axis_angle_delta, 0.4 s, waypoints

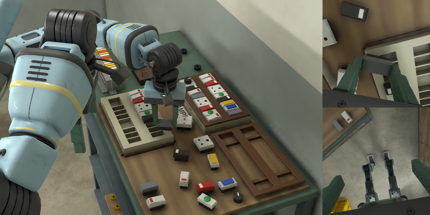R 428 -62 359, 0 0 -100, 0 -100 0, 110. L 559 290 94, 0 0 -100, -100 7 0, 44. Base. Camera 628 -751 934, -6 79 -60, 100 6 -2

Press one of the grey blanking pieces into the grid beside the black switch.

right position: 0.0 0.0 0.0; rotation: -0.69 0.67 -0.25 0.2
left position: -2.0 0.3 0.0; rotation: 0.00 0.01 1.00 24.1; gripper: 3.4
